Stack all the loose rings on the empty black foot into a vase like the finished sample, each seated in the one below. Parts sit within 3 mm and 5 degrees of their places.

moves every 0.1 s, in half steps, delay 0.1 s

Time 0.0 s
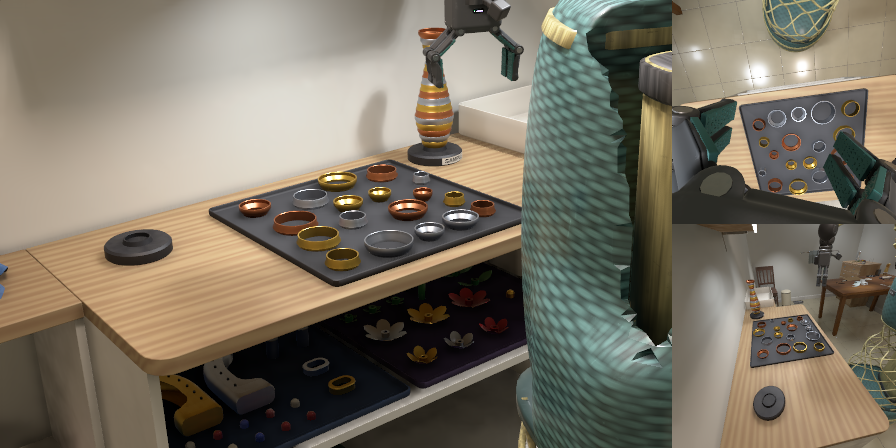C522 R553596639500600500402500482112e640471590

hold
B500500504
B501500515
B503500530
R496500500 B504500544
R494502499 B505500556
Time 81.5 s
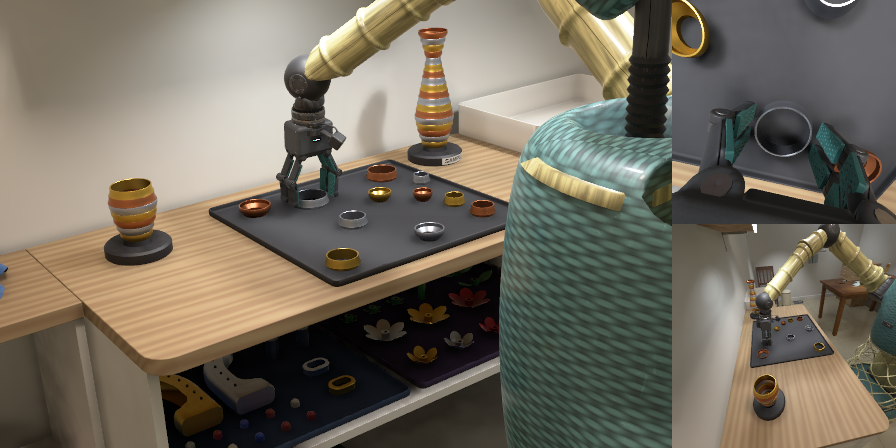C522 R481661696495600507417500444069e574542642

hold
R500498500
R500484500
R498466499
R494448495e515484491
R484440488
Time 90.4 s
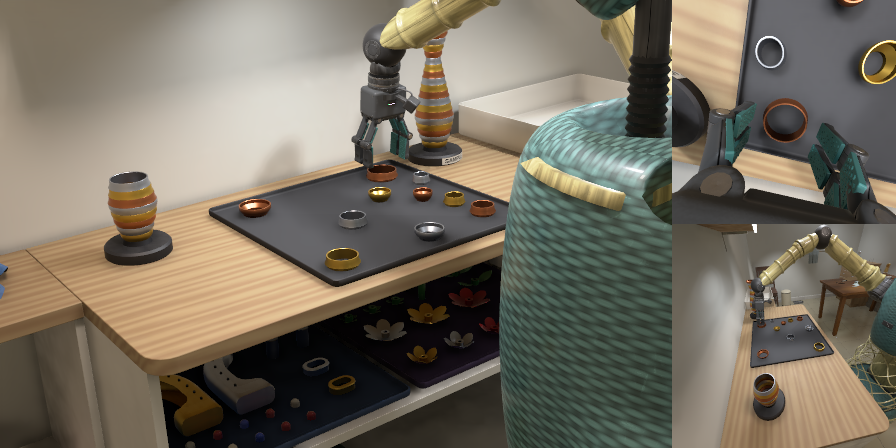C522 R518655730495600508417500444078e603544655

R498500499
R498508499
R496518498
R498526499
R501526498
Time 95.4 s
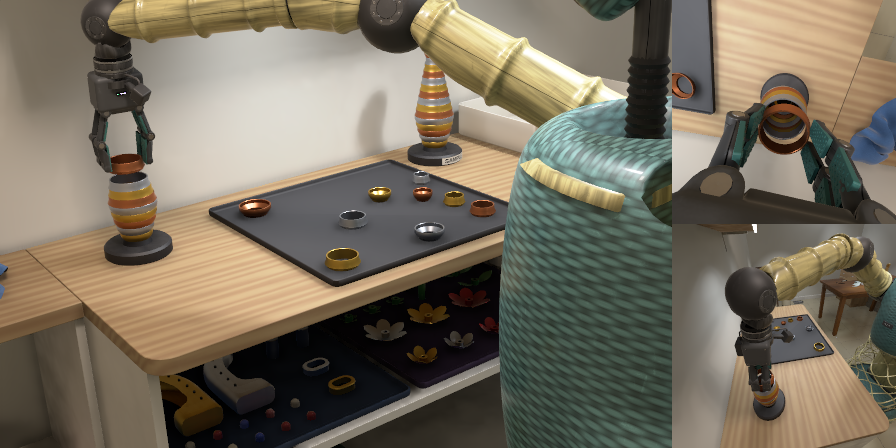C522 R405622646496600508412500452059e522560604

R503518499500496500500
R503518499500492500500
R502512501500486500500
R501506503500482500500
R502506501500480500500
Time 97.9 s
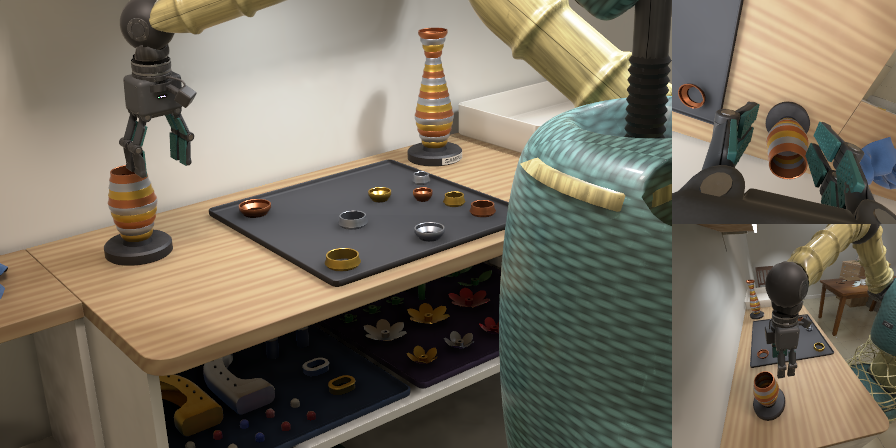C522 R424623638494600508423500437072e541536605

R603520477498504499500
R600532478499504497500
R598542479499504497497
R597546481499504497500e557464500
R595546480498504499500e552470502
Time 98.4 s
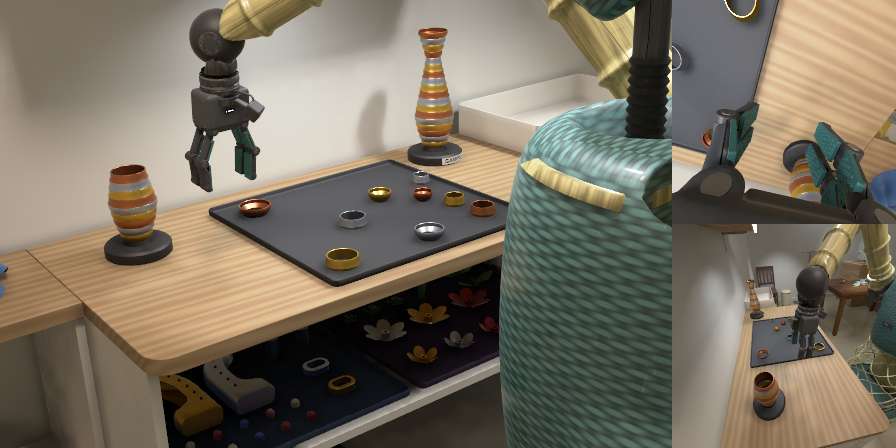C522 R454631631494600508420500440069e563517602

R595548480498504499500e548472496
R594550477499504497500e542474491
R592546477501504498500e537476491
R592544478
R593542479498502499500
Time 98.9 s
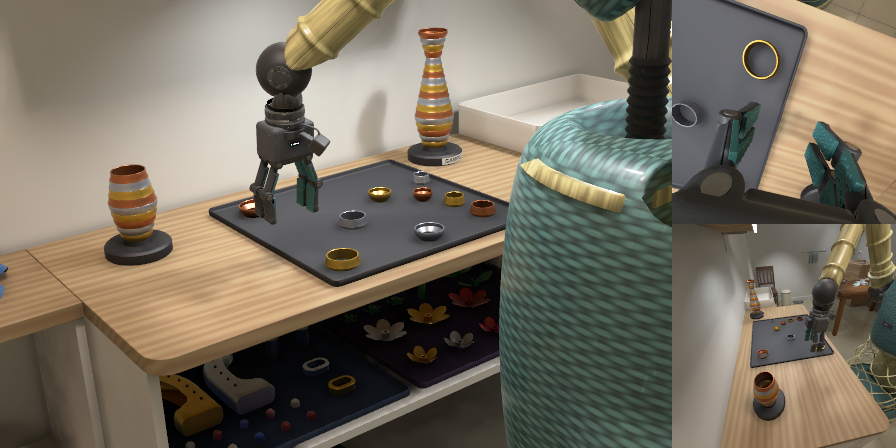C522 R479644625494600508418500443069e575510600

R584538481498502499500
R565534484
R539528492501502498500
R515522496
R504514500
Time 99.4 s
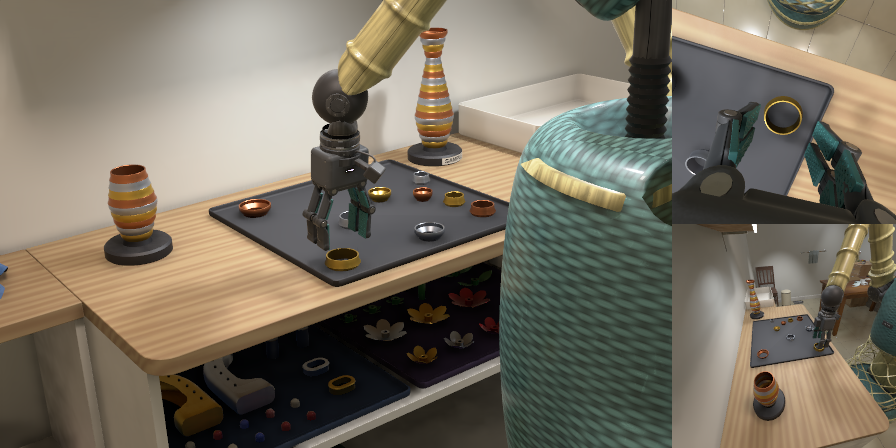C522 R496652621494600508417499444069e580507598

hold
hold
hold
R498510499
R496520498
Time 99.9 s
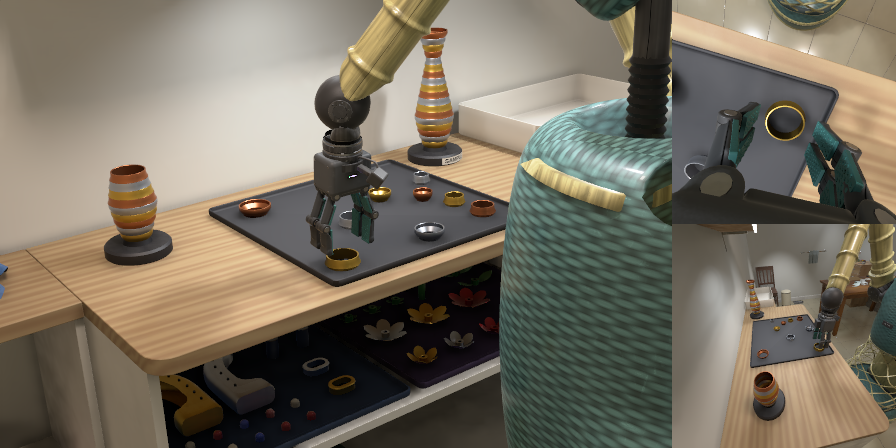C522 R497654621495600508417500444069e578508598

R498524499
R500524500
R501518498
R499510497
R500504500
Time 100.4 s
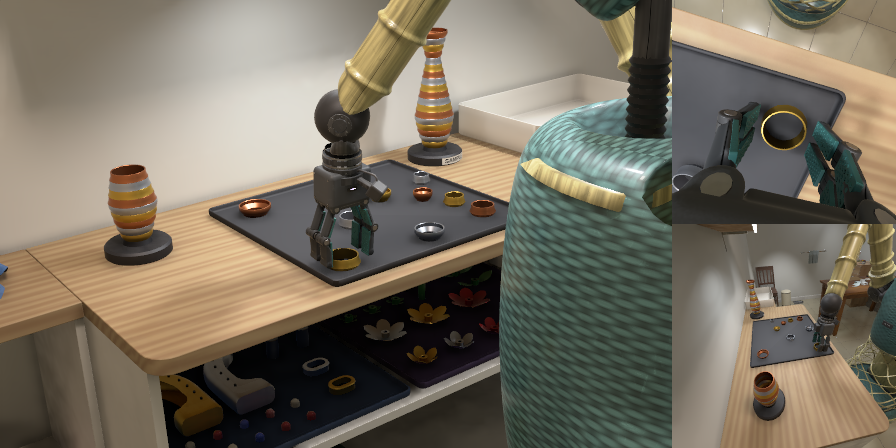C522 R496660621495600507417500444069e574510598

hold
R500500500
R499500497500500500482
hold
R500498500
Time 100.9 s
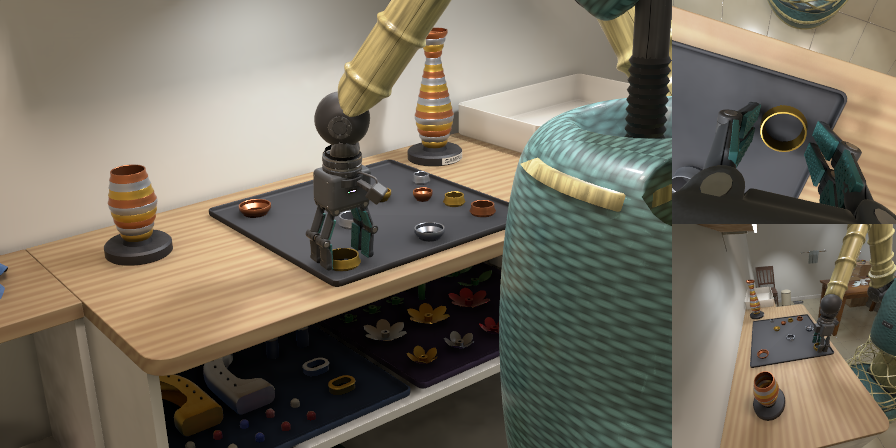C522 R496660621495600508417500444055e574510598

hold
R500498500
R500486500
R500468500
R496450500e536486503
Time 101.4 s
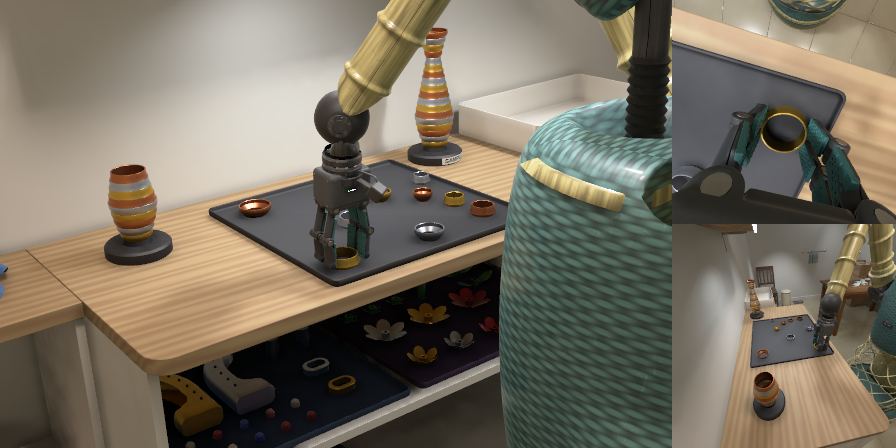C522 R496658621495600508417500444053e576508598

R485440504e536488503
R457444513
R430456518
R413460521500502500500
R410458527500504500500
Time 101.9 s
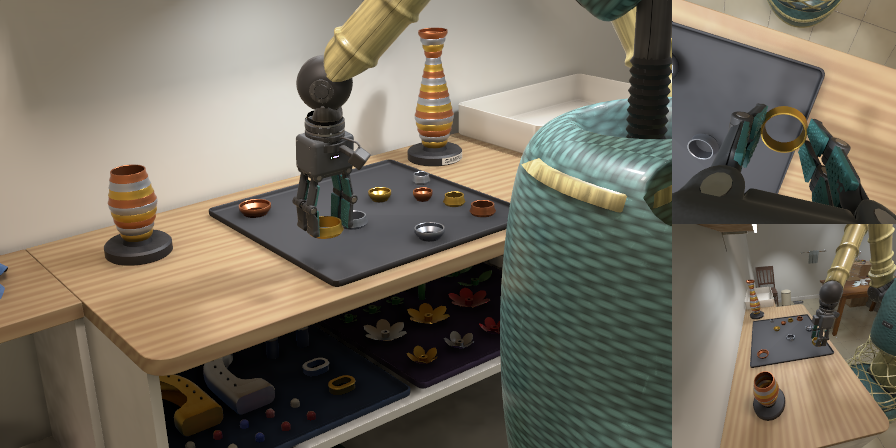C522 R488645623495600507417500444053e579508599

R411452525500504500500
R409450524500504500500
R408450523e456526509
R410452522e456530510
R409452524501504503500e451532506
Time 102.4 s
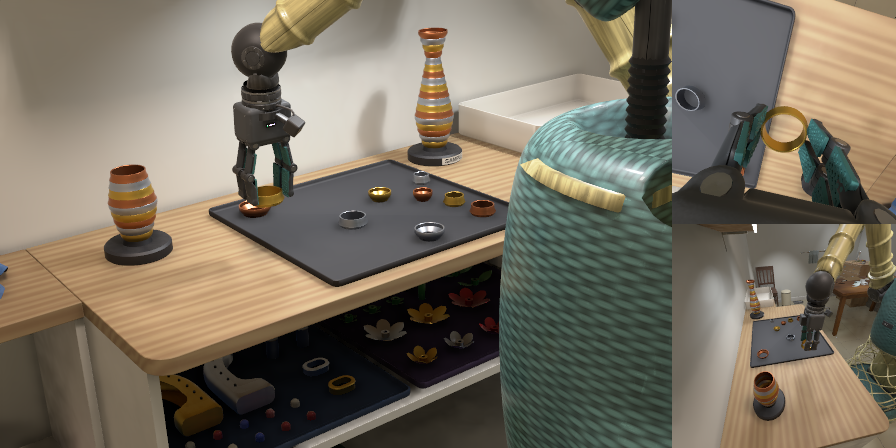C522 R461631631496600507415500447053e564516601

R408452523e446536503
R408456523500504500500e441540504
R406462527500504500500e435548503
R403476528e428560504
R402488527502502501500e423572504
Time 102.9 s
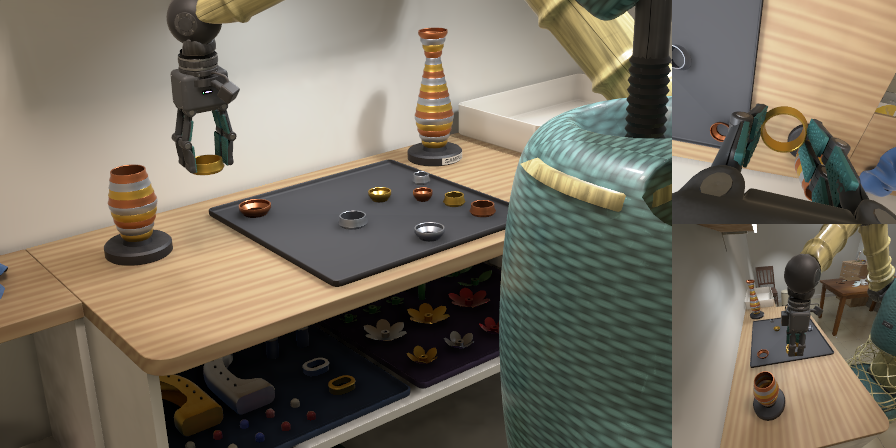C522 R436619638496600507413500450053e547529603

R399496528502504501500
R401502529
R411504525501502503500
R426502521
R449500514
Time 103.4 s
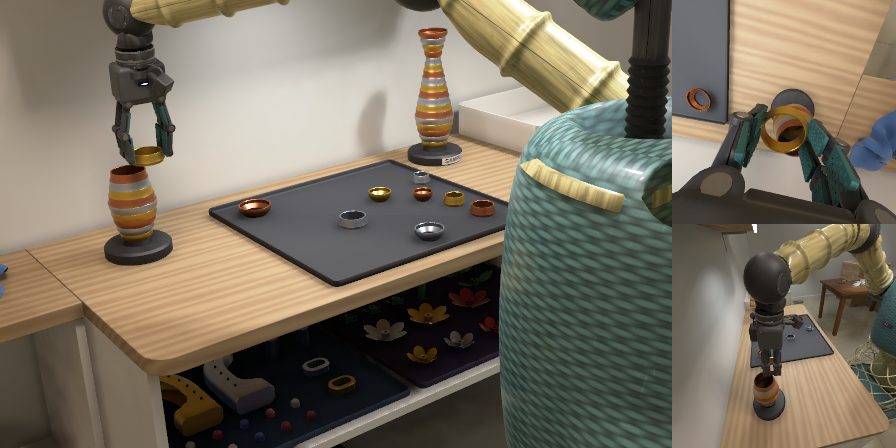C522 R411618645497600507412500452053e526553603

R470502508
hold
R497500501
hold
hold
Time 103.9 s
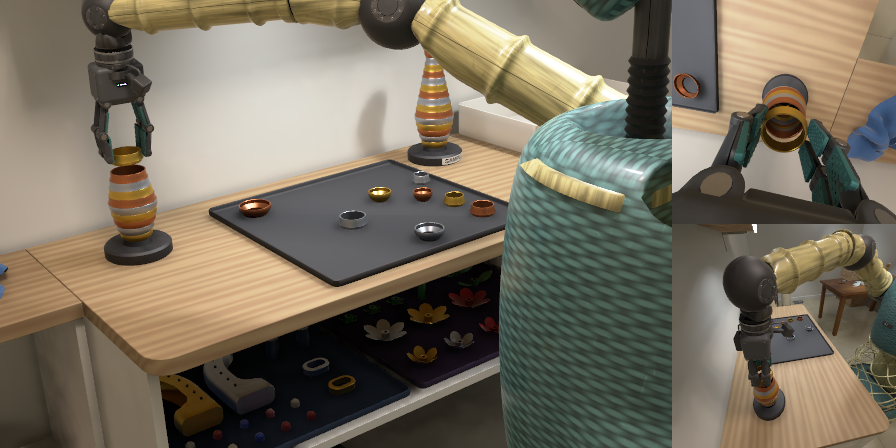C522 R405619646496600507412500452053e522559603

R500510500
R500516500
R500520500502498501500
R500516500502494501500
R503510499500486500500
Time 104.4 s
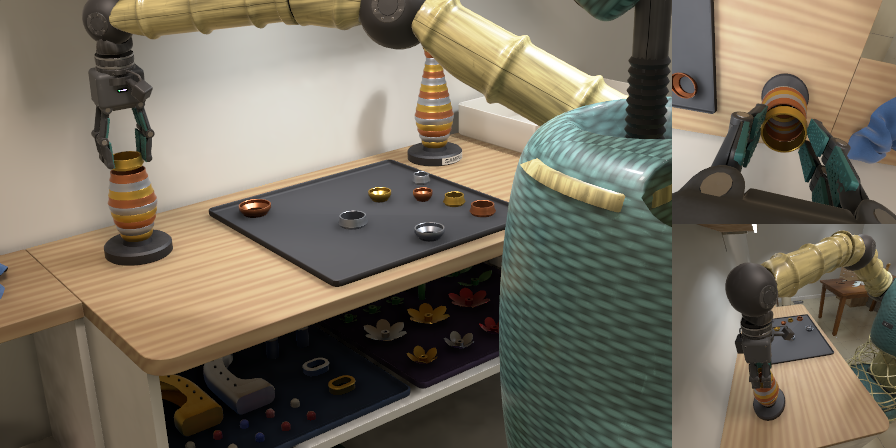C522 R405622646496600508413500451053e522559603

R502506501500480500500
R500506500500478500500
R500506500500480500500
R500504500
R500502500
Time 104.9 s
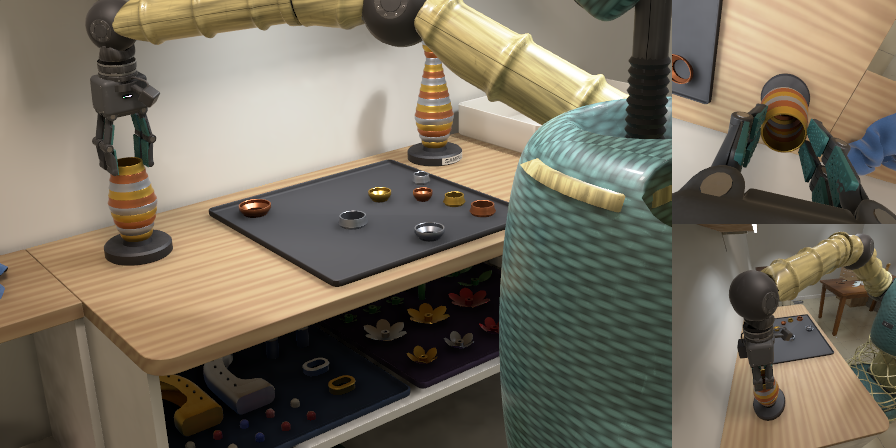C522 R405624646494600507422500438053e523559605

R500502500500498500500
hold
hold
R500502500500500500516
hold
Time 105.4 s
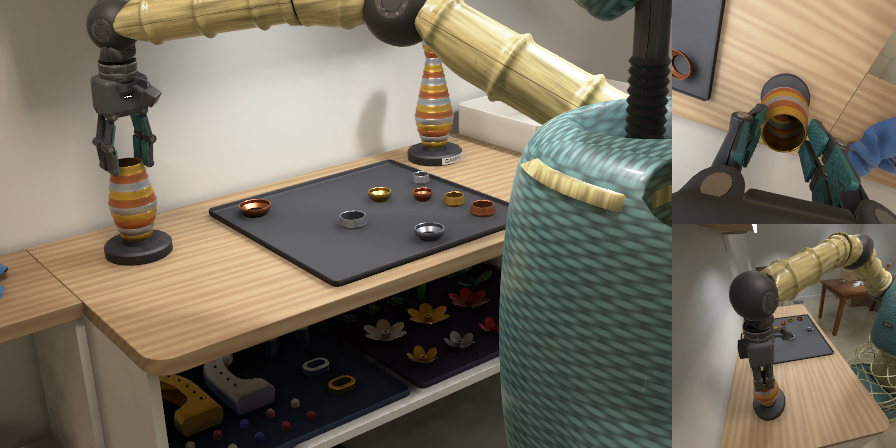C522 R405624646494600507423500436053e523559605

hold
hold
R502498496
R507490490
R517482482
